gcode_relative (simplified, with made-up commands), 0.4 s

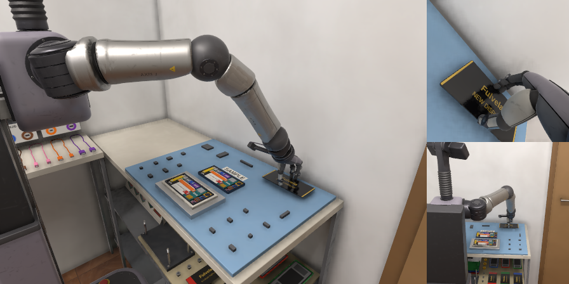R 594 -337 37, 0 0 -100, 100 0 0, 55, tips 12 9 105, 20 75 106, 6 78 105, -8 35 50. Base. Camera -28 -756 486, 56 72 -40, 78 -62 -2

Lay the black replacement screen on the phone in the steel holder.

G91 G1 X-5.9 Y4.4 Z23.4 A0.0 B0.0 C0.0 S35.5
M100 (thumb) 0.0 3.6 -0.9
M100 (index) -0.8 -2.2 -0.4
M100 (middle) 0.1 -1.4 0.1
M100 (ring) -1.0 1.0 -2.1
